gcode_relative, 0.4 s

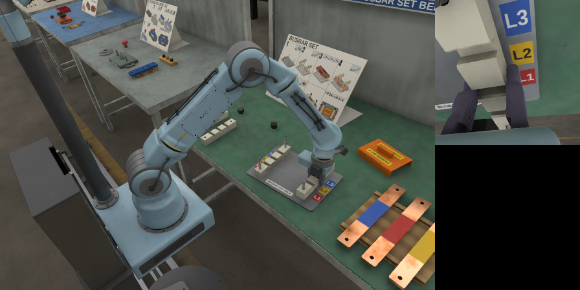R 518 -258 42, 0 0 -100, 10 -100 0, 30. Camera -119 -666 824, 42 65 -63, 78 -62 -12

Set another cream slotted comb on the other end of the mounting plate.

G91 G1 X-0.6 Y0.2 Z-18.4 A0.0 B0.0 C0.0 S0.0
